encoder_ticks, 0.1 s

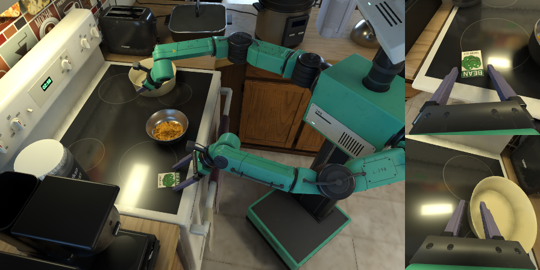R joints 94 73 -93 52 -129 64 39, 495 -677 974, 21 -69 -69, -81 -52 27, 36. L joints 72 -16 -67 43 -146 52 32, 589 -233 929, 65 -37 -67, -49 -87 0, 72. Torso joints 735. Camera 740 196 1705, -33 -53 -78, -83 56 -4
3122,2876,984,2636,584,2780,2491,36,2867,1863,1285,2539,391,2641,2411,72,735

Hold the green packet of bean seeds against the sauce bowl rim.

3121,2873,985,2630,586,2779,2488,0,2866,1865,1285,2542,391,2643,2412,50,735
